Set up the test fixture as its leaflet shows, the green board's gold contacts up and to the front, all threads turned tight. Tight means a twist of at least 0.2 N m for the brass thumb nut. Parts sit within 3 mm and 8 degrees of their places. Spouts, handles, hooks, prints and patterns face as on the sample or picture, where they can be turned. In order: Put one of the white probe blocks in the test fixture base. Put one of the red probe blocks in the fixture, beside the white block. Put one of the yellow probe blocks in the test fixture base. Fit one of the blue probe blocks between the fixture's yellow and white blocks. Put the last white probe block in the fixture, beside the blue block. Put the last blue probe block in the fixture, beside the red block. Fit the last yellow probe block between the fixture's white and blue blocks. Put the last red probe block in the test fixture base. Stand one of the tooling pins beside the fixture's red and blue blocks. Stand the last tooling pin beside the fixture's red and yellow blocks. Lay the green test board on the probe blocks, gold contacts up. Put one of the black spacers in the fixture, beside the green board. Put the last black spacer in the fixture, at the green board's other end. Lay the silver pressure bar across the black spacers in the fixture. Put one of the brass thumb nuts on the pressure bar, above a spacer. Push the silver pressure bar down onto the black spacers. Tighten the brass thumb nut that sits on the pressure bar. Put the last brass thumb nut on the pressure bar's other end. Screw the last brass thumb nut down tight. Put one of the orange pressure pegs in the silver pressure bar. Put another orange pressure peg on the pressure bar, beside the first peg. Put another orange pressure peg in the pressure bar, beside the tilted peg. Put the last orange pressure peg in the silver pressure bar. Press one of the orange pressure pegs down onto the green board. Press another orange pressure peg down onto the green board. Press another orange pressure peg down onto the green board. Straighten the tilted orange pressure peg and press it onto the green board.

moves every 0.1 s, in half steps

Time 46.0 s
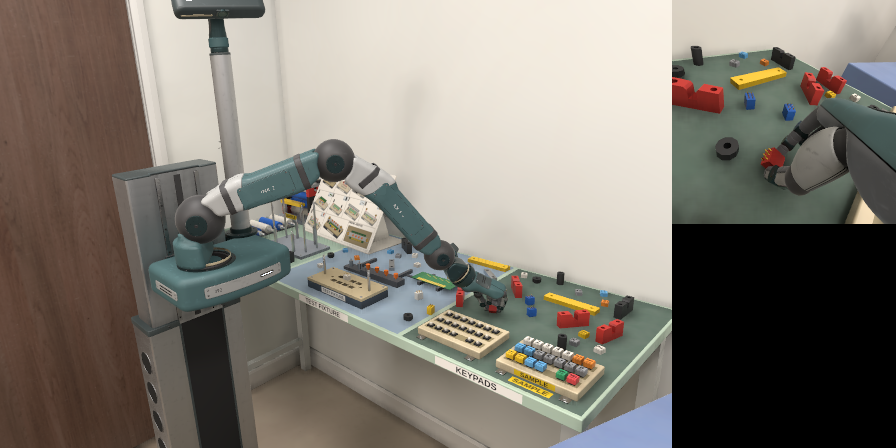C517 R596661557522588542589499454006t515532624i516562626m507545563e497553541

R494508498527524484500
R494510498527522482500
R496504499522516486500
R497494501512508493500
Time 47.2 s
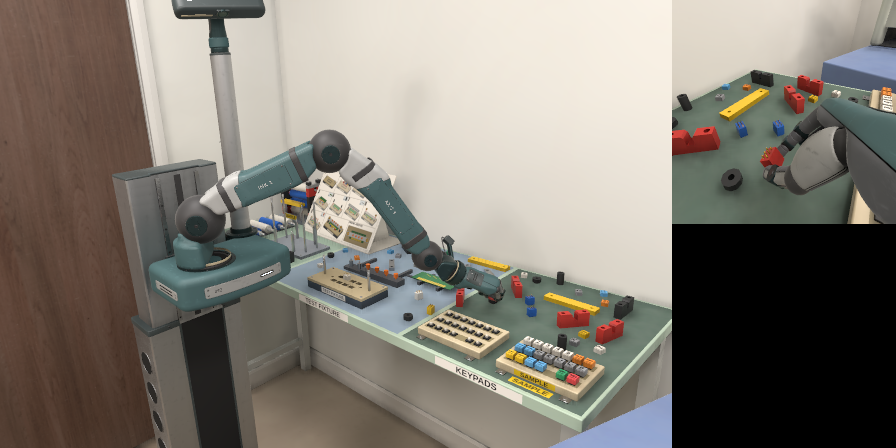C517 R596653557540575553580500440006t517532624i516562626m507545563e494547541

R500508500502502497500
R500516500507504493500
R498524499510506492500
R498528499511508491500
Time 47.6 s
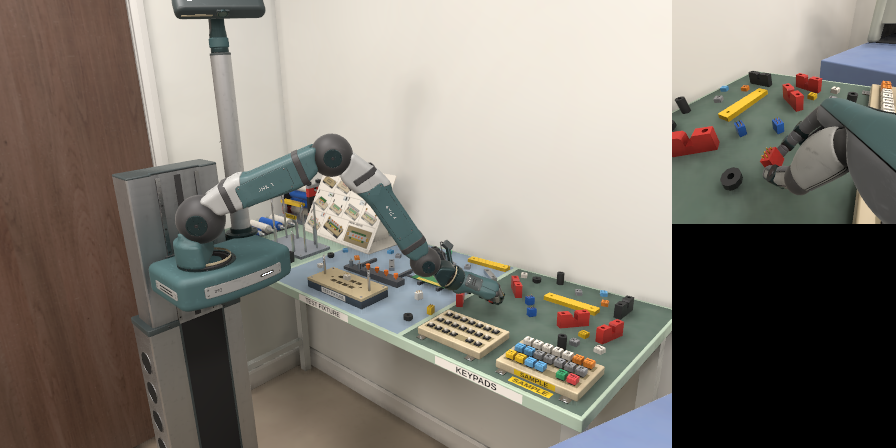C517 R596655557544571555578500438006t517532624i516562626m507545563e496550541

R498526499510506492500
R498520499506504494500t500510497i501488496
R498518499
R498516499501500498500
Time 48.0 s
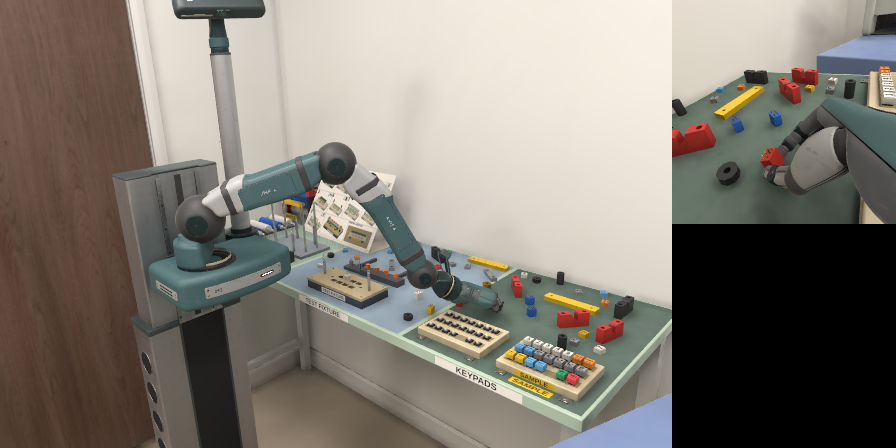C517 R596660557549566557576500435006t517532624i515562625m507545562e497555541

R498510499
R498504499
R498502499
R497504498
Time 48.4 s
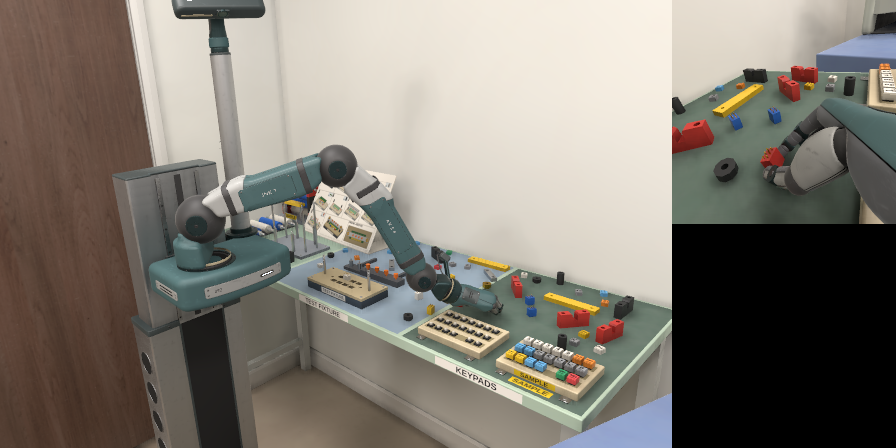C517 R595662557549566557576499435006t516532624i515562625m507545562e498556541

R498504496
R498504496
hold
R497506498502500501500
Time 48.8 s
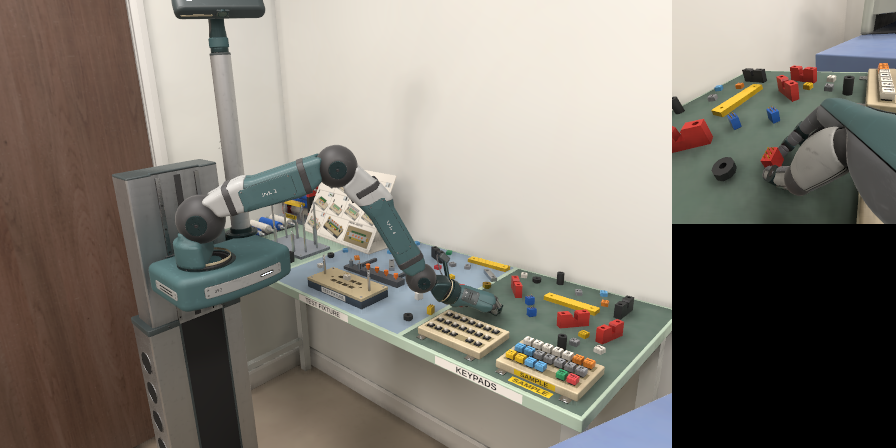C517 R595662557549566557576499435006t517532624i515561625m507545562e498556541

hold
hold
hold
Rt500506499i501495499
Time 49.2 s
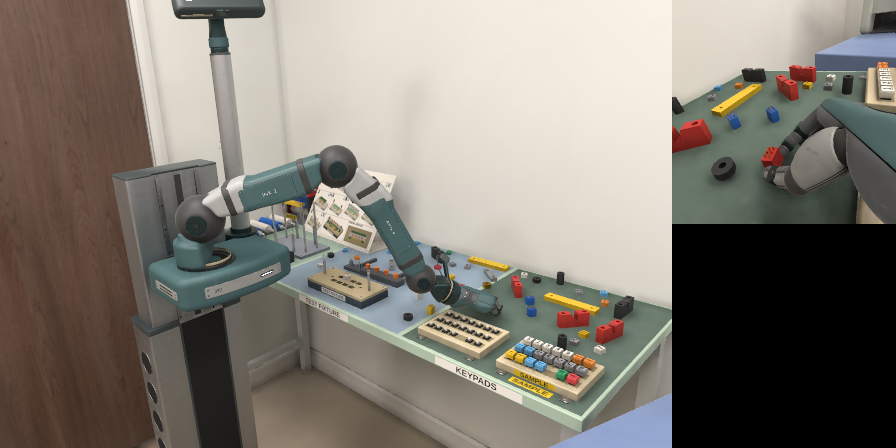C517 R595662557550566557576499435006t517532624i515561625m507545562e498556541

Rt500501500i500500501
Rt500498500i500502500
Rt500496500i500504500
Rt499492500i499509500m500500502
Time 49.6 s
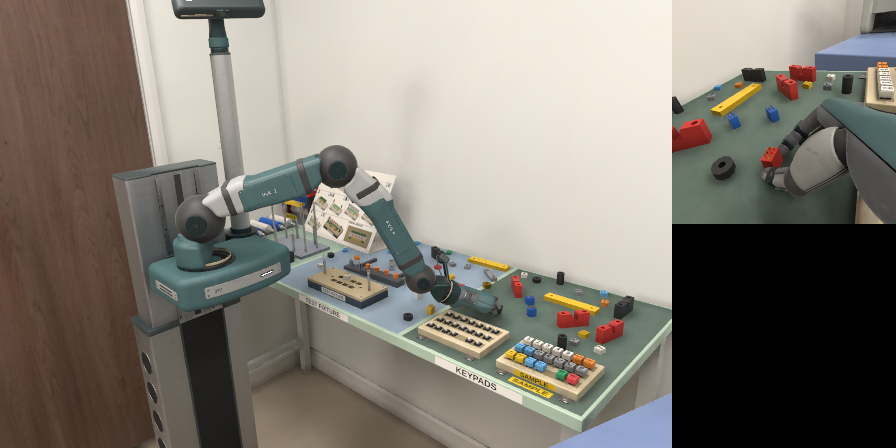C517 R595662557549566557576499435010t517529624i516563625m507545563e498556541

Rt498491500i499511500m500497504
Rt498491500i499512500m500498508
Rt497493500i499510500m500499507
Ri499507500m500501506
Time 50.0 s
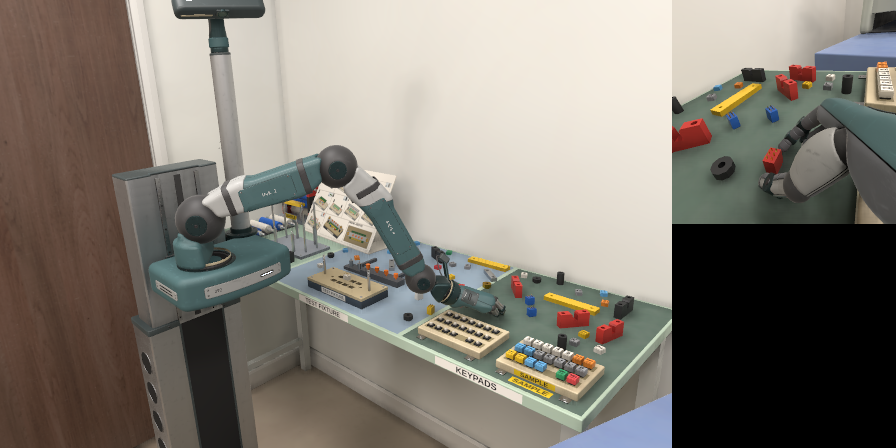C517 R595662557549566557576500435021t517522624i515573625m507543571e498556541

Rt497495500m500501504
Rt498502500i500500501
Rt499508499i501494500m500500499
Rt499512498i501490499m500500497
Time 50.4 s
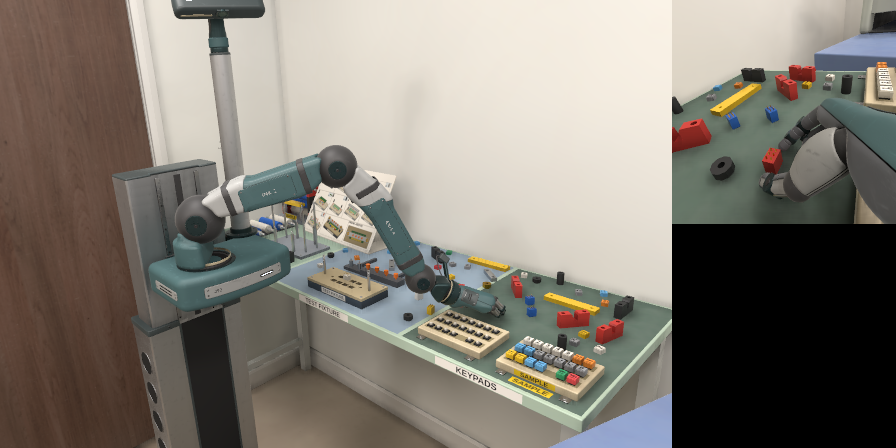C517 R595662556549566557576500435018t517525624i516572625m507543573e498556541

hold
R500494500500500500500t499506499i500493499m500500497
R500478500t499500500i500498500m500500497
R500454500497498501500t499498501i499503501m500500497
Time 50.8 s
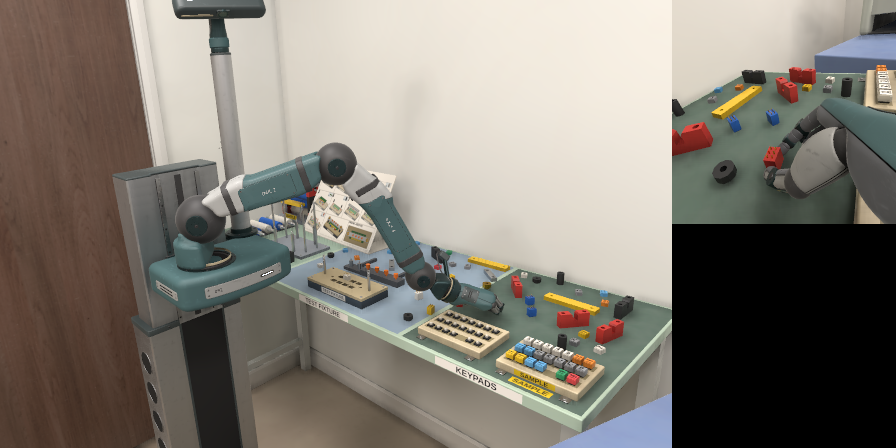C517 R595659557549566557576500435008t516531623i516565624m507543569e497555541

R499434502492494502500t499496501i499506501
R501436503483490501500t499493501m500500501
R502458504476484501500t500493501m500500506
R502482504469480499500i500502500
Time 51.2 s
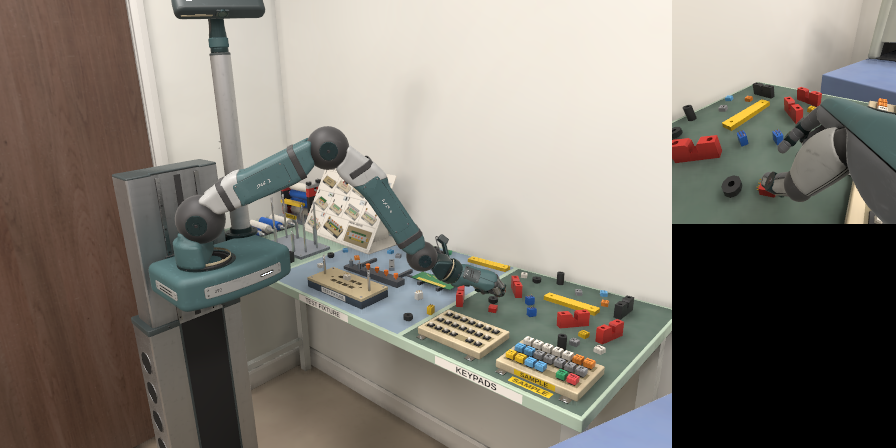C517 R595649557544574551581491442018t515524624i515570625m507543571e493545540

R502492504469480499500m500500505
R502496504468478501500t500499500
R502496504468478501500
R502496504469478499500
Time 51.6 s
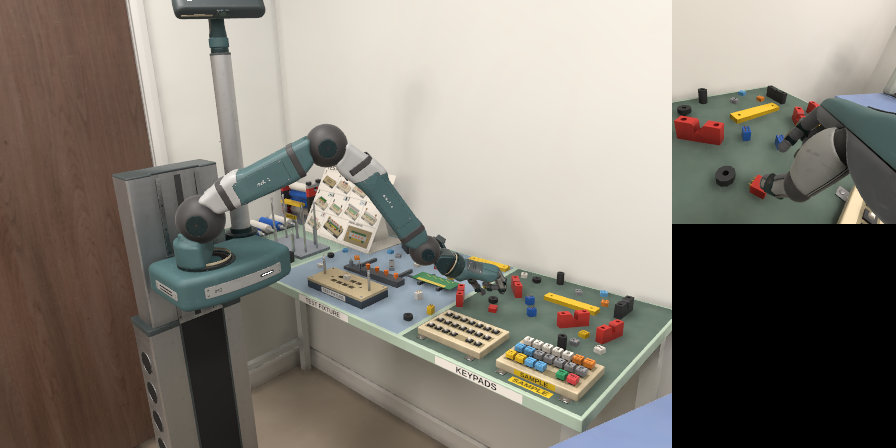C517 R595648557537584539589479460020t515522624i515572625m507543574e493544541

R501496506469478499500
R501496506469478499500
R502496504468478501500
R501498503468478501500
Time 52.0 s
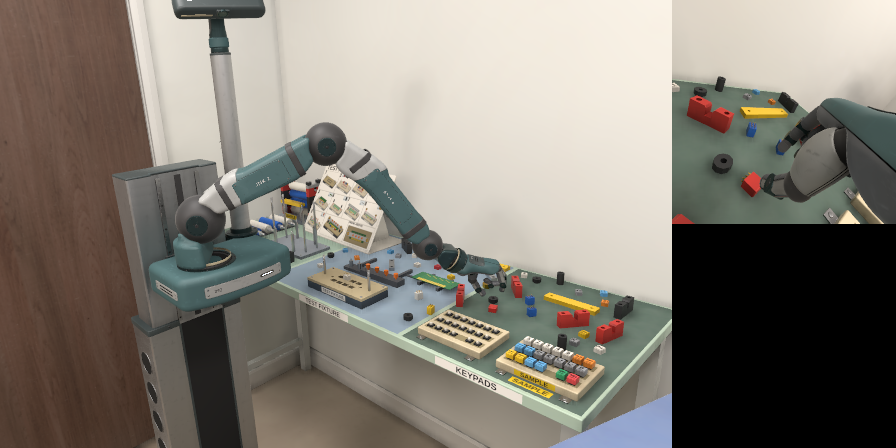C517 R595648557533591526593472478020t515522624i515572625m507543574e492543542

R499498504469478499500
R501498506471478500500
R501498506471478500500
R499498504469478499500
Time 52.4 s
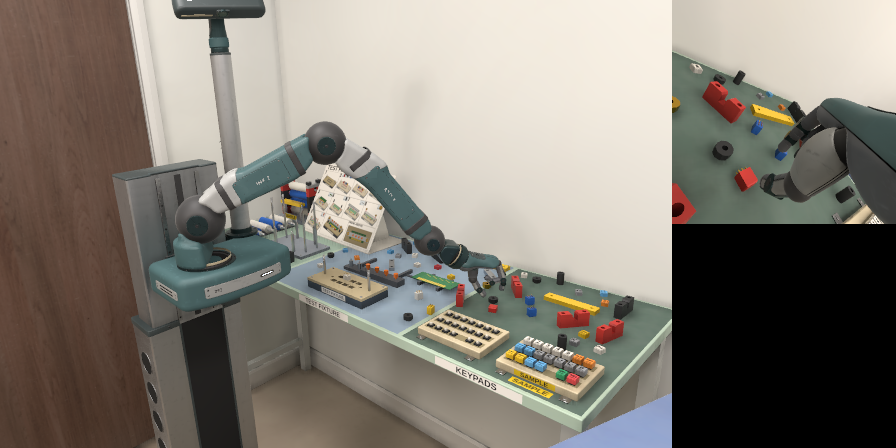C517 R595648558530595510595469500020t515522624i515572625m507543574e492543542

R499498504469476499500
R501498506469476499500
R501498506471476500500
R499500504471478500500
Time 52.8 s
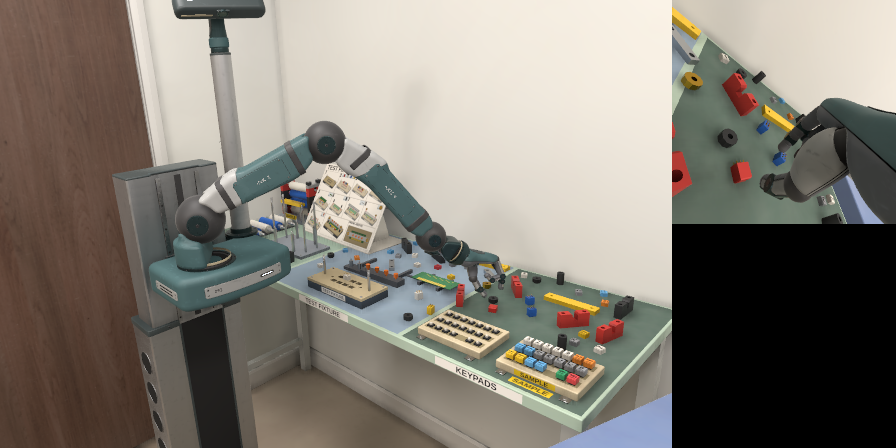C517 R595647558531595494593472524020t515522624i515572625m507543574e492542544

R499498504471476497500
R499498504471476497500
R499500504472476498500
R498500503471476500500
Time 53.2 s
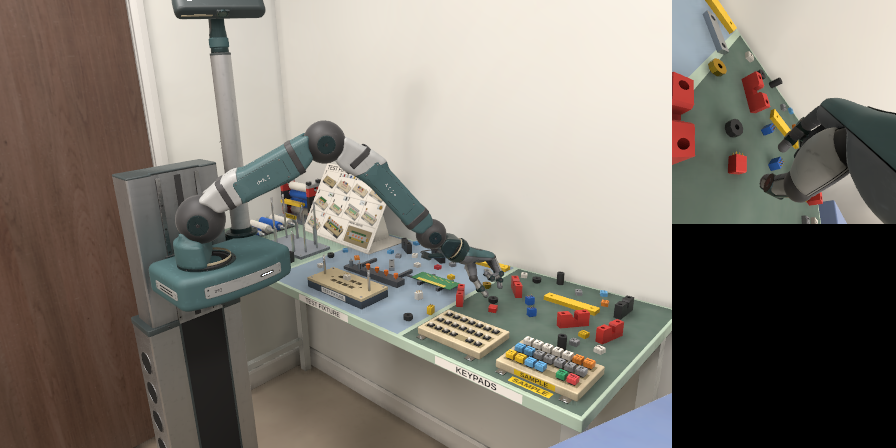C517 R596647558535591479586478545020t515522624i515572625m507543574e492542545

R498500503471476500500
R499498504472476498500
R499500504471476497500
R498500503472476498500
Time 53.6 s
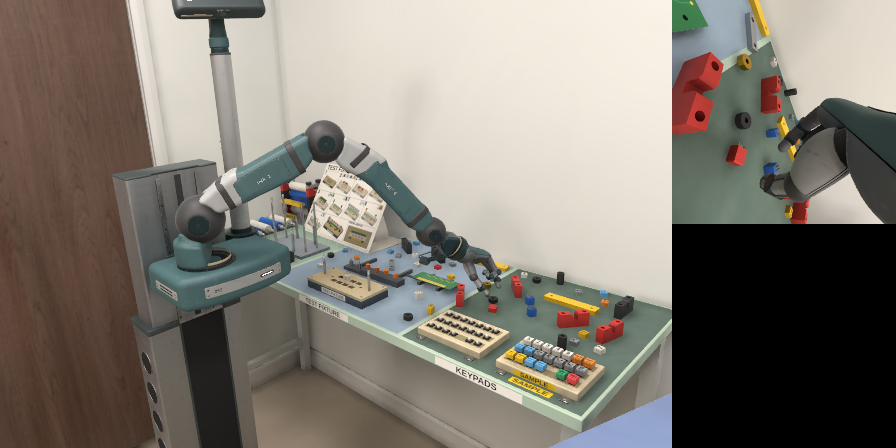C517 R596647559541585467576489563020t515522624i515572625m507543574e491542546

R498500503475478498500
R499500502478482497500
R499500502484486499500
R500500500491492499500
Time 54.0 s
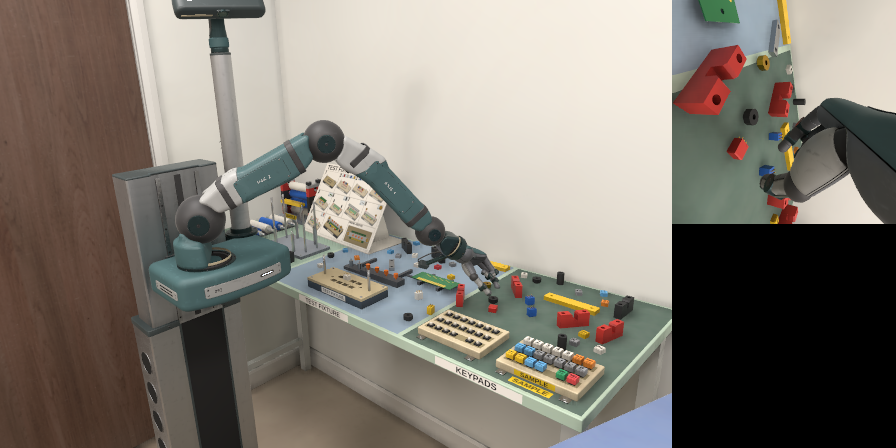C517 R595647559547578459567499574020t515522624i515572625m507543574e491542547

hold
hold
hold
R500500500505504503500
R502500501512510508500
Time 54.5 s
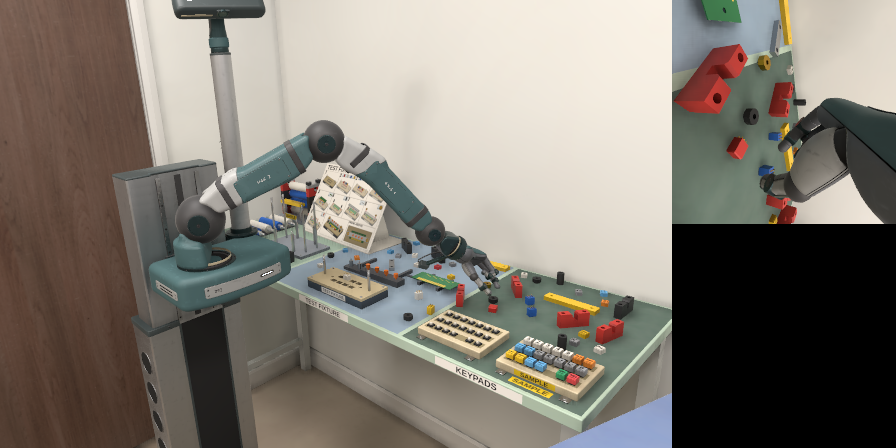C517 R596647559547578459566499575020t515522624i515572625m507543574e491542547

R504500501519518511500
R504500501527526513500
R507500500532532517500
R507502500533534519500
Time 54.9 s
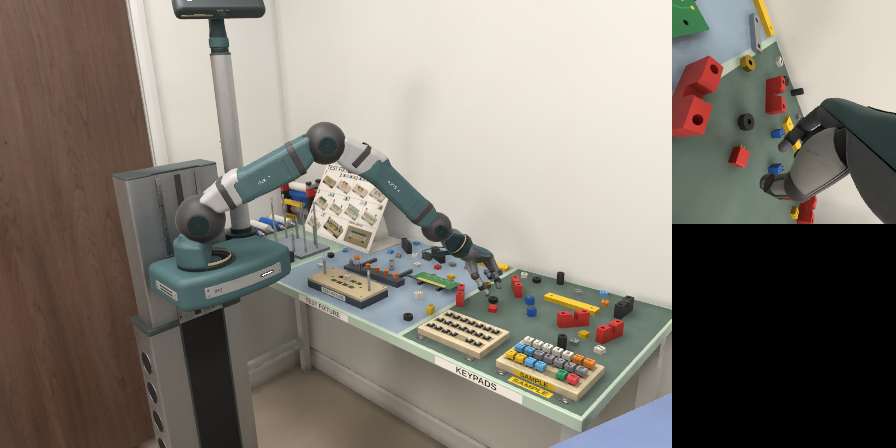C517 R596647559532589468579494561020t515522624i515572625m507543574e492544546

R507502500531536518500
R507500500532536517500
R506502499531538518500
R506502499529538517500
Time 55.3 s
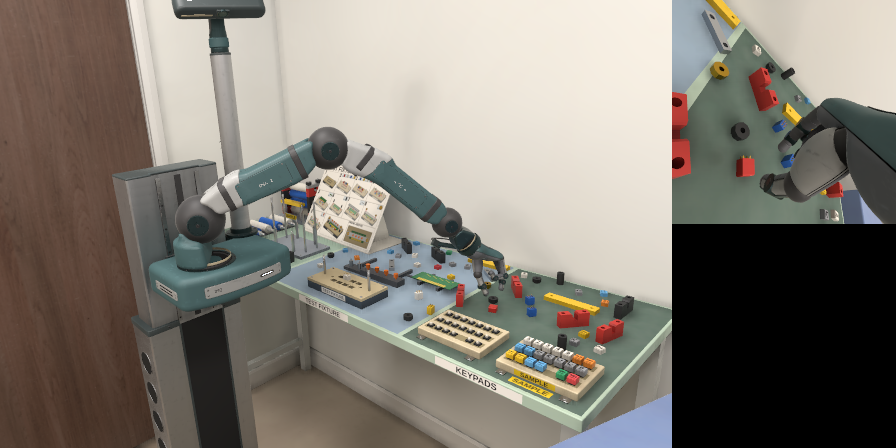C517 R597648560512598484593495536020t515522624i515572625m507543574e494547545

R506504499529540514500
R504506498531540511500
R502508497530540506500
R499510494532540499500
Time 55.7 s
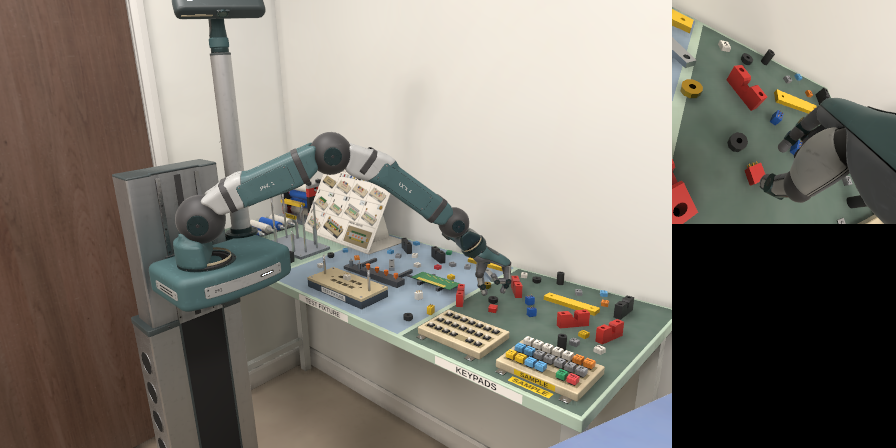C517 R597650561502600504600498506020t515522624i515572625m507543574e495549544

R497512493532540495500
R497514493533540491500
R497514493534540492500
R497516493534538492500
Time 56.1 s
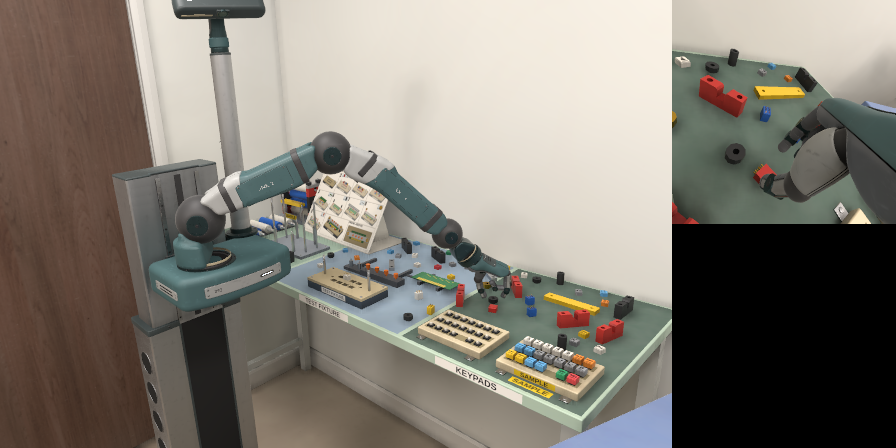C517 R597652560511596527597496476020t515522624i515572625m507543574e495548543

R497516493534536492500
R494518494532532492500
R496524495525524495500
R498532496517516497500
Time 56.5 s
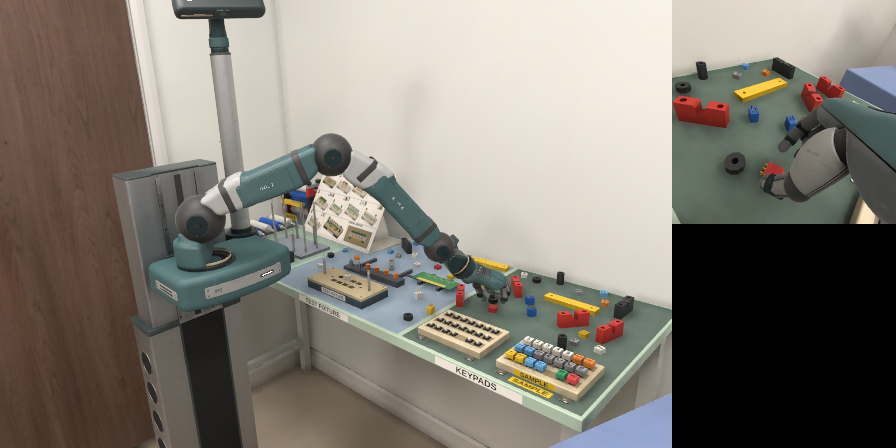C517 R597655560523588542589499455020t515522624i515572625m507543574e495550542

R499532497508508498500
R500526500
R498516499
hold
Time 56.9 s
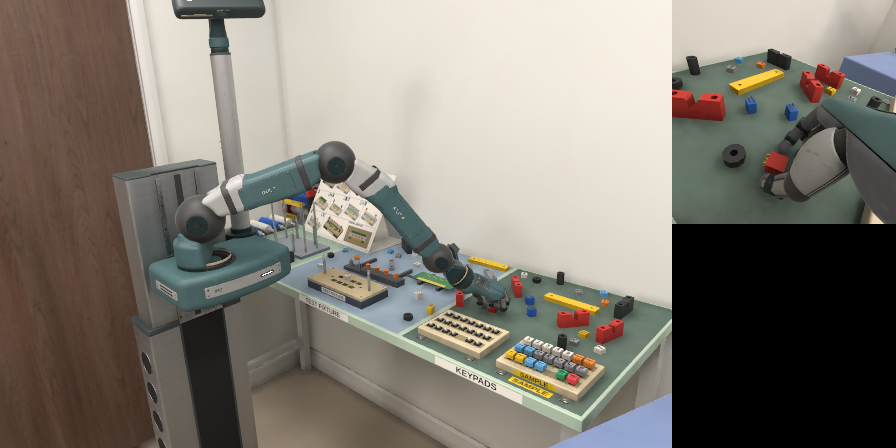C517 R597661560526585546587500450020t515522624i515572625m507543574e497554542

hold
R500500500t499500500
Rt499505500i500496500
hold
R503500499
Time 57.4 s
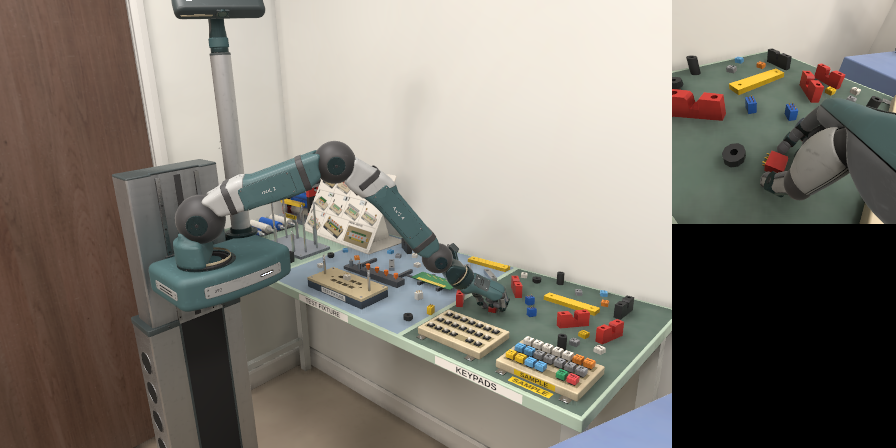C517 R597661560526585546587500450016t516525625i515569625m507543574e497554542

Rt499505500i499496500
R501500498t500505500i500496500
Ri500496500
Rt499505500i500495500
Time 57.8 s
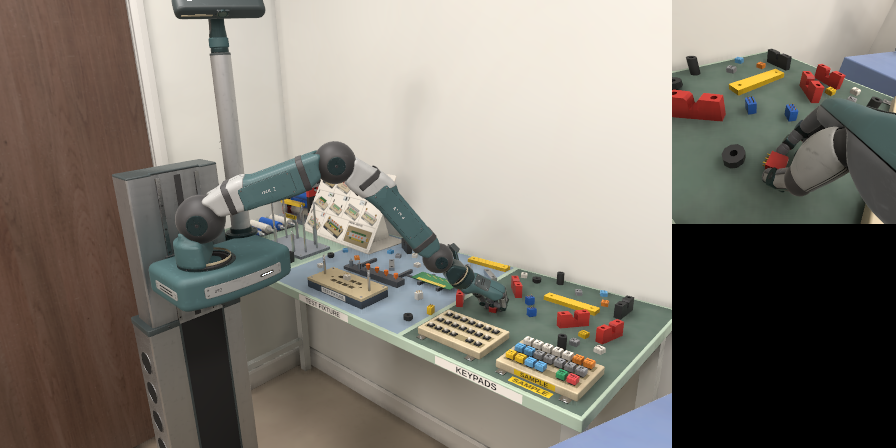C517 R597661560526585546587500450009t516530625i515564625m507543574e497554542

Rt499505500i500496500
Rt499506500i500495500
Rt500504498i501497499m499500499
Rt500508497i501493498m500500497
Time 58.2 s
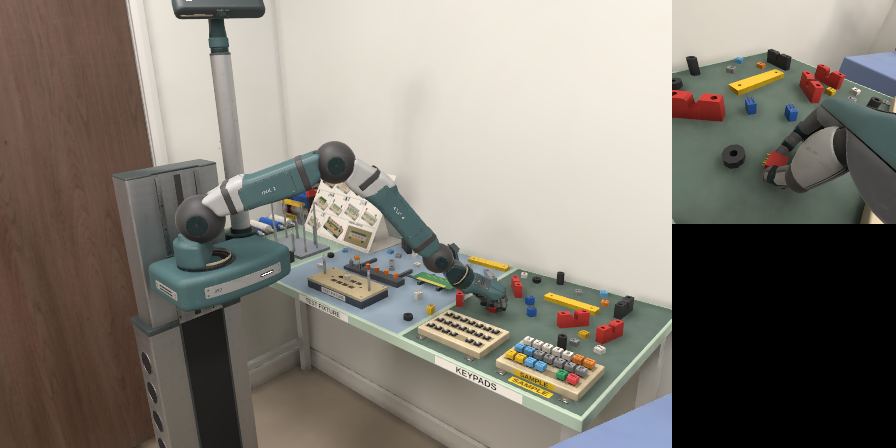C517 R597661560526585546587500450007t516531625i515562626m506543574e497554542

Rt500509497i501491497
R500500500497498501500t500506498i501495498m500500497
R502500501489490505500t500504499i501496499m500500497
R503500502479480510500m500500497
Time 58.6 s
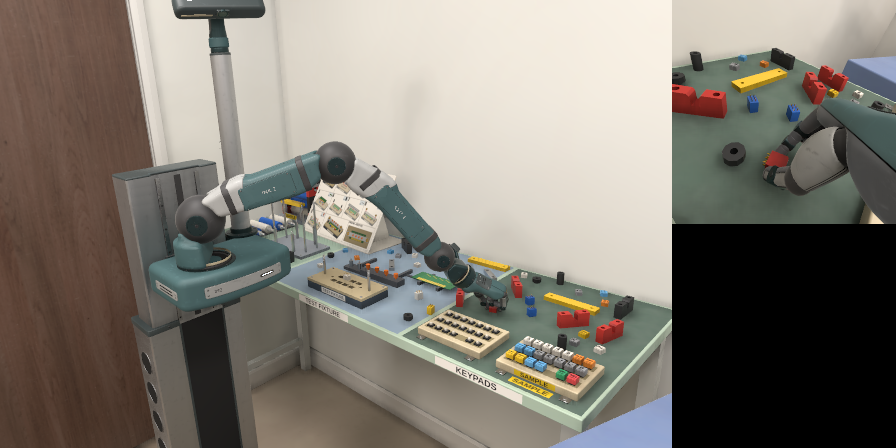C517 R597662560522588542589500455006t516531624i516562625m507543570e497554542

R503498502475476512500m500500497
R502500501476474511500
R502500501476472508500
R501500503476472508500t499505499m500500499
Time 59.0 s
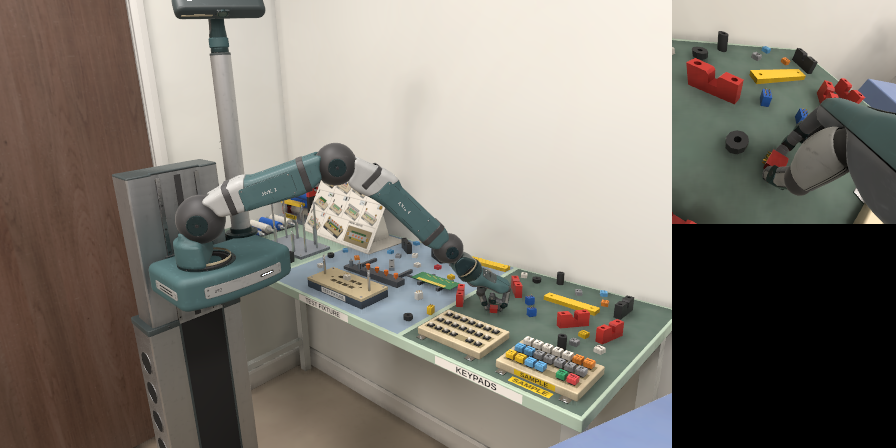C517 R597661559508596528596500473007t517531624i516563625m507544568e497555543

R501500503477472506500t499504499
R501500503478472504500
R501502503479472503500t499505498i501494498m500501499
R501502503479472503500t499504499i500495499
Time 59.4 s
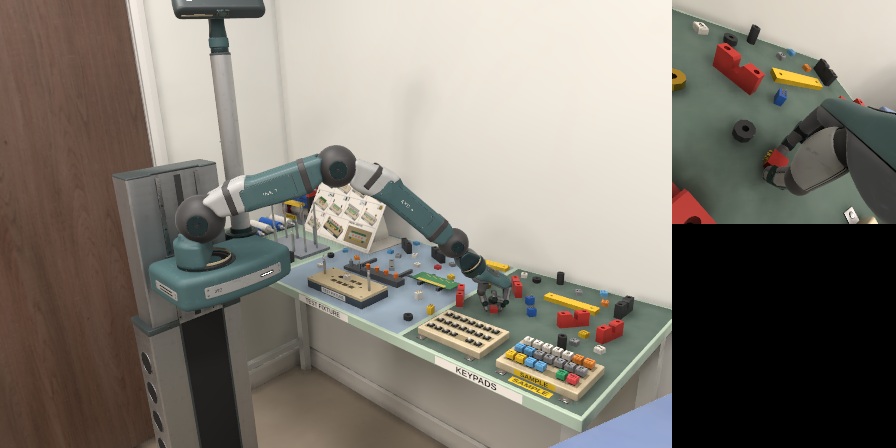C517 R597661559502599515600500491007t517531624i516562625m507544567e498557543

R501502503478470500500t499506498i501494498
R501502503478470500500t499507498i501493498m500500499
R501502503479470498500t500508498i501492498m500500498
R498502503479472498500t500509498i501491497m500500497
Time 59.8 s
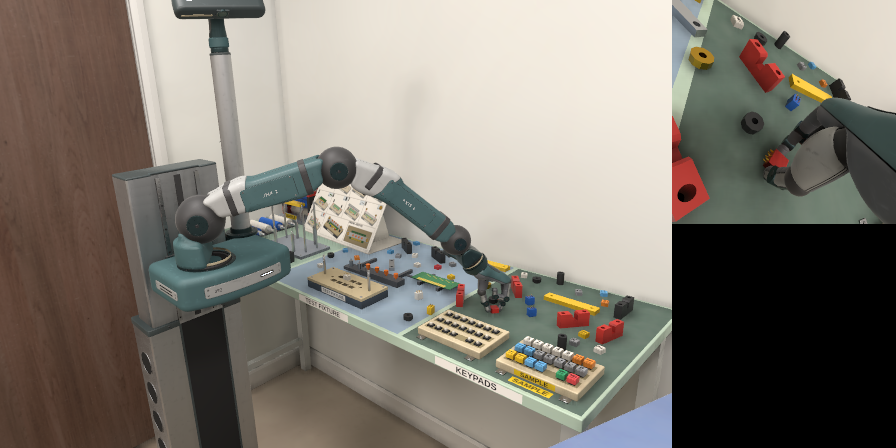C517 R598661559501600497599500515006t516532624i515562625m507545565e498558544

R498504503479472496500t500510498i501490497
R499504502479470496500t500509498
R497504501480470494500
R497506501478472493500
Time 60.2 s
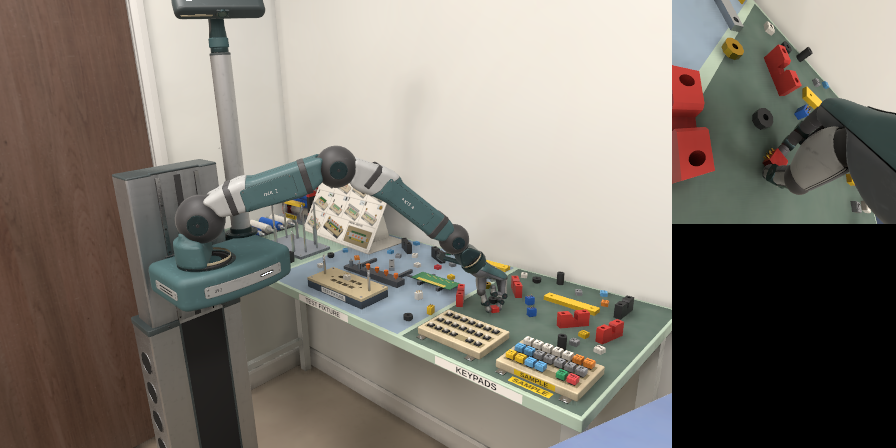C517 R597661559507598483593500536006t518533624i515563625m507545563e498557545

R497506501479472491500
R497508501479472488500
R496508499479472488500t497508498
R497510498477472487500
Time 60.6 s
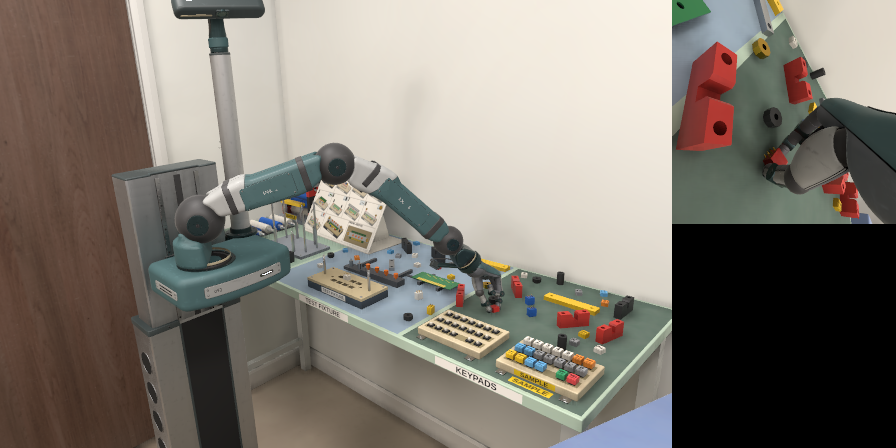C517 R597661560518594472585500553005t518533624i515563625m507545563e497556546

R497510498477472485500
R497512498478474483500t496507498i502489497m500501499
R497512498477474480500
R495512497477476477500
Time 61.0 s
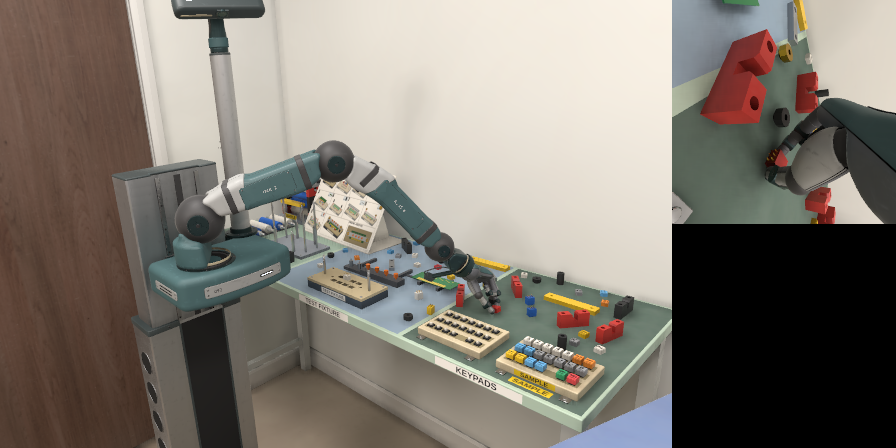C517 R597662559539584461571500570006t514533624i515563625m507545562e496554547

R495512497478476476500
R495512497478478476500t502508498
R497510498487486484500
R499508497494496494500
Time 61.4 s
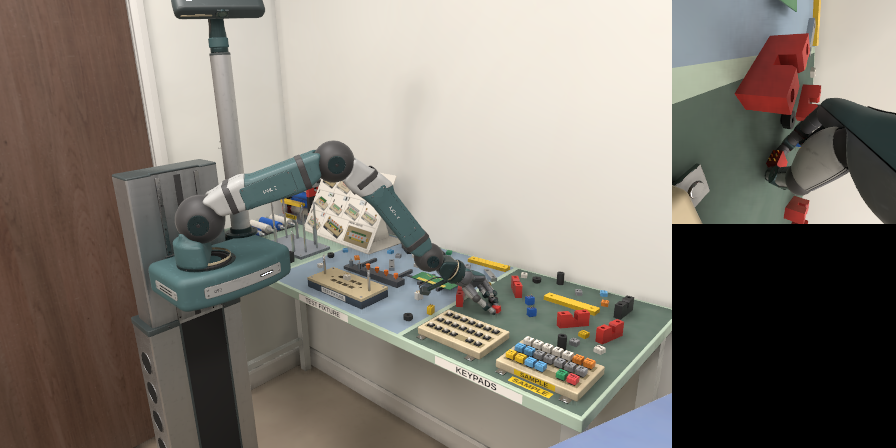C517 R597662559555572457562500579006t514532624i515562625m507545562e496555548

R499506497
hold
Rt501507498i501492498
Rt500502499i500497499
Rt500499500i500501500
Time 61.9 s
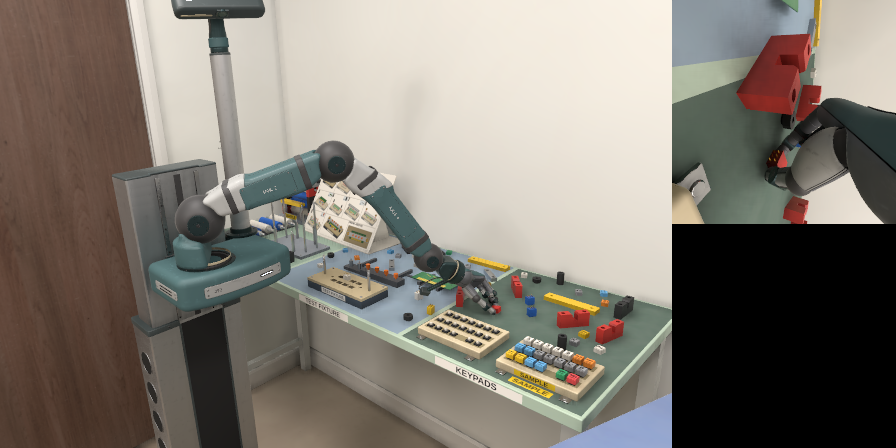C517 R597662559555571457561500579007t514532624i515563625m507545562e496555548

Rt500497500i500503500
Rt500495500i500505500
hold
Ri500505501
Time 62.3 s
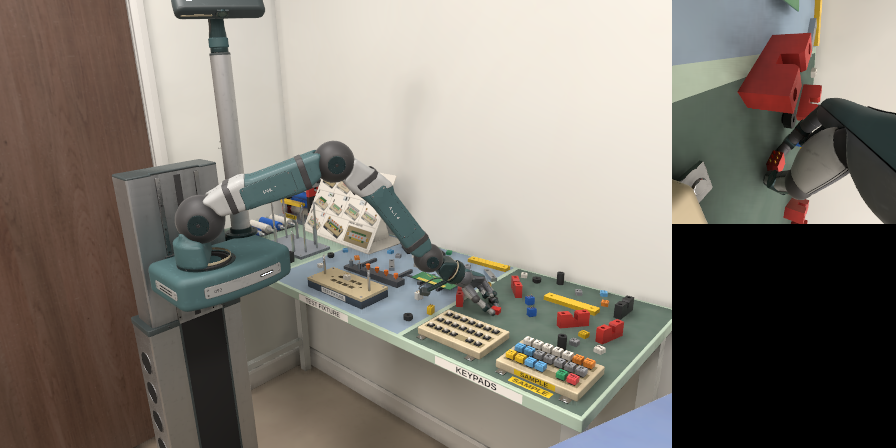C517 R597662559555571457562500579012t514527624i515564624m507545562e496555548

Ri500505501
Rt501499500i500506501
Ri500507501
hold
R502500501i501508501
R499496502i501508502
hold
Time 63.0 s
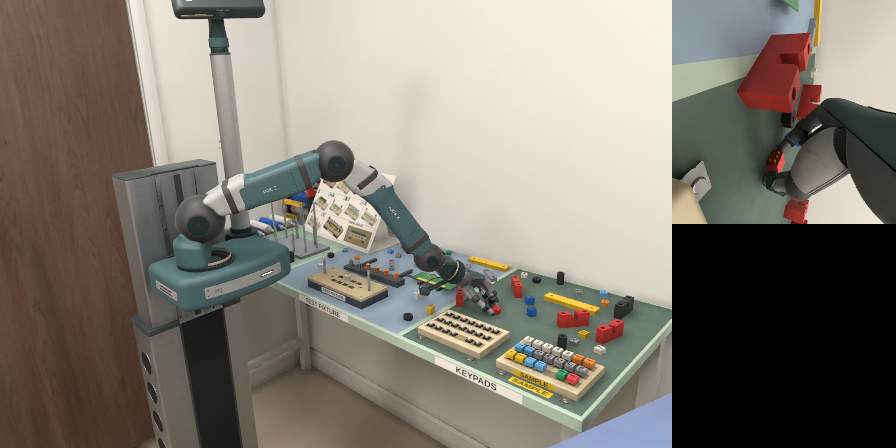C517 R597662559555572457562500579016t515526624i516570625m507545562e496554548

Ri500503501
hold
Ri500499500
Rt500504501i499494500m499498512
Ri499493499
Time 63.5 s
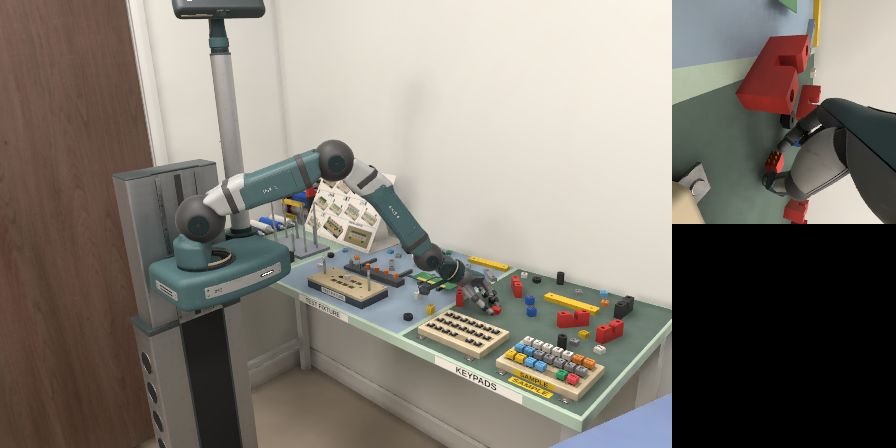C517 R597662559555572457562500579016t515527624i515571626m506544565e496554548

Rt501504500i500492499
Rt500506500i500493500
Rt500506500i500495500
Rt500501500i500499500
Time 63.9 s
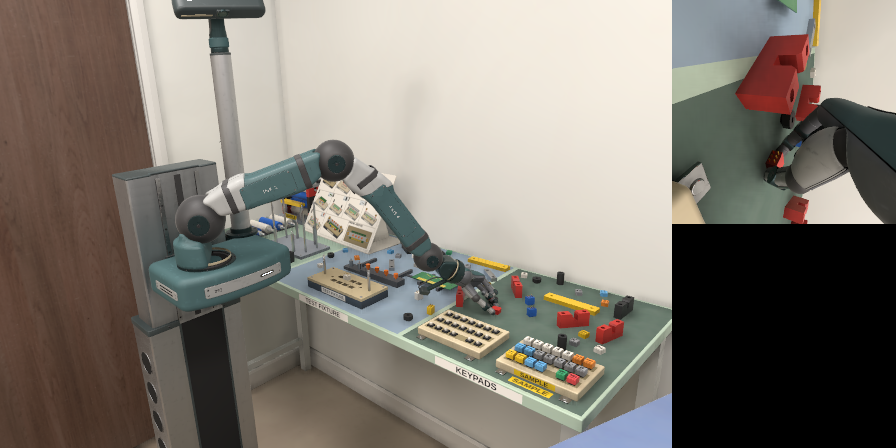C517 R597662559555572457562500579007t515531625i515564626m506543574e496554548

Rt501504498i501495498m500500499
Rt501509497i501490497m500500497
Rt501512496i502488496
Rm500500497
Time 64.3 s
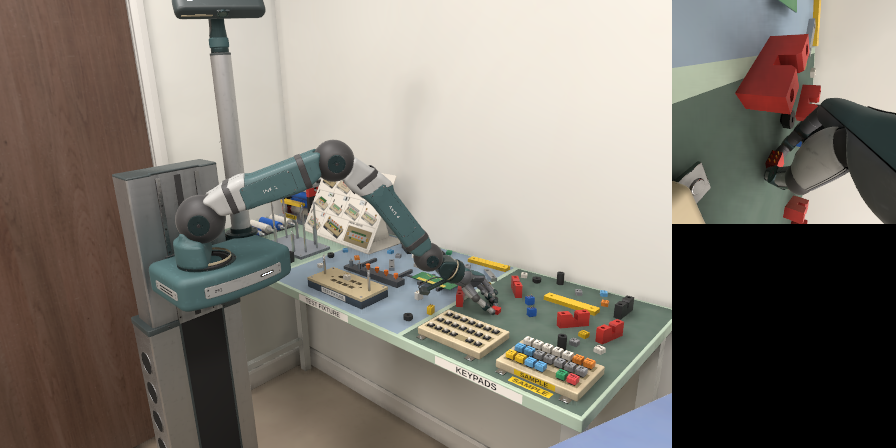C517 R597662559555572457562500579006t515532624i515562625m506544572e496554548

Rt501512496i502488496m500500497
Rm500500497
Rm500500497
hold
R500496500m500500497
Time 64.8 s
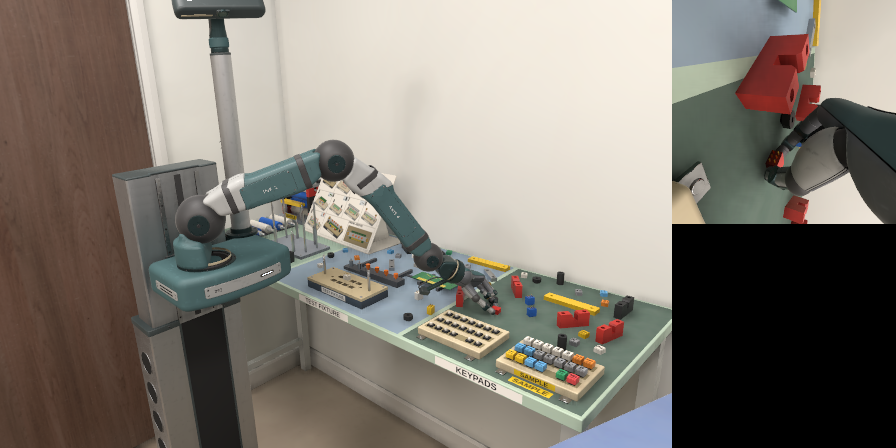C517 R597662559555572457562500579006t515532624i516562625m506544568e496554548

R500482500
R500468500502502501500m500500497
R501462498512510508500
R504466498523520513500m500501498
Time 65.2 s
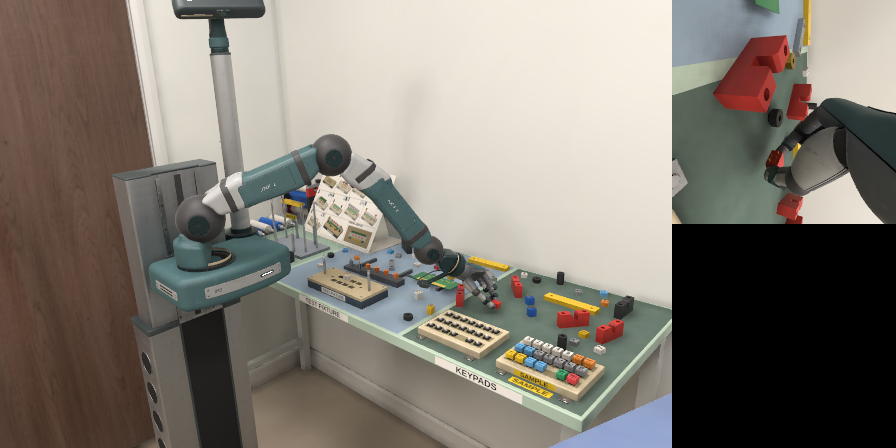C517 R597656559552574458564499577006t515532624i516562625m506544565e495550547

R505476496529526517500
R505488496533530519500
R505492496534534520500
R505496496533534519500
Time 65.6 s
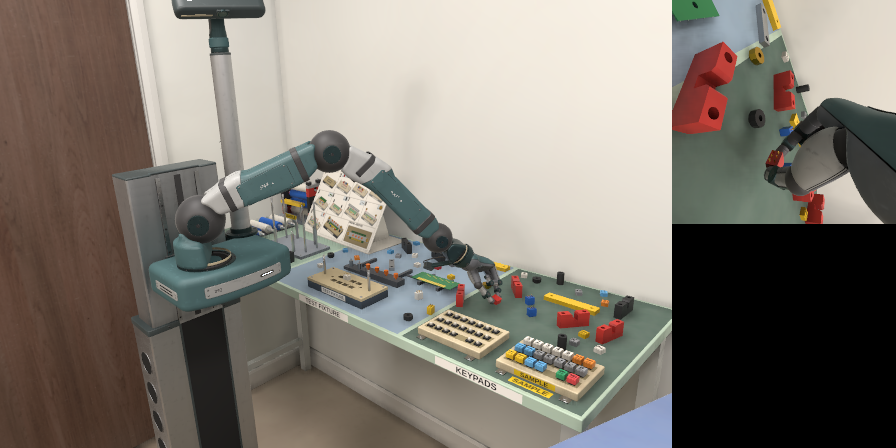C517 R597654559535587466577493563006t515532624i516562625m506545563e494548546

R506496494531534518500
R505496496531536518500
R505494496531538518500
R503494495529538517500
